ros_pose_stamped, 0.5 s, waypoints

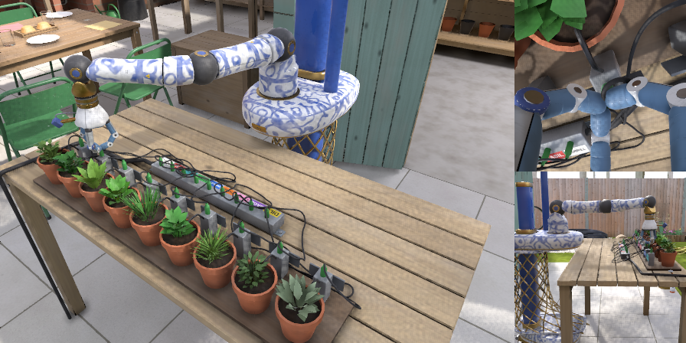R 660 -240 115, 4 0 -100, -79 -61 -3, 2, tips 0 -3 132, 12 6 131, -9 6 131. Base. Camera 1148 739 736, -64 -50 -58, -60 80 -1
pose: {position: {x: 0.6601, y: -0.2395, z: 0.1150}, orientation: {x: -0.898, y: 0.439, z: -0.017, w: 0.009}}
gripper: {position: 0.0019}
thumb: {thumb_x: 0.0000, thumb_y: -0.0026, thumb_z: 0.1316}
index: {index_x: 0.0120, index_y: 0.0063, index_z: 0.1309}
middle: {middle_x: -0.0090, middle_y: 0.0057, middle_z: 0.1313}
base: {forward: 0.0000, left: 0.0000, turn_left: 0.000}

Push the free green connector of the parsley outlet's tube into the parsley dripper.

pose: {position: {x: 0.6617, y: -0.2381, z: 0.0999}, orientation: {x: -0.898, y: 0.440, z: -0.014, w: 0.010}}
gripper: {position: 0.0000}
thumb: {thumb_x: 0.0000, thumb_y: 0.0089, thumb_z: 0.1236}
index: {index_x: -0.0031, index_y: -0.0023, index_z: 0.1207}
middle: {middle_x: 0.0050, middle_y: -0.0032, middle_z: 0.1204}
base: {forward: 0.0001, left: -0.0002, turn_left: 0.000}
